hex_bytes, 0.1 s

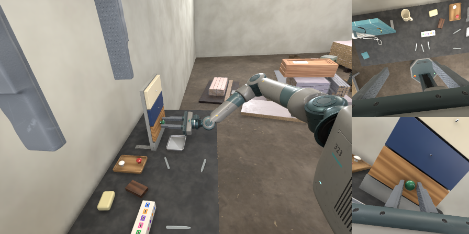R -117 581 921, -99 0 17, 15 -45 88, 37. L -86 66 171, 0 100 0, 16 0 99, 128. Base. Camera 691, -4 51 86, 100 8 0

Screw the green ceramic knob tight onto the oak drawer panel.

8018048057FC80656EB63800800800800800800000800800800
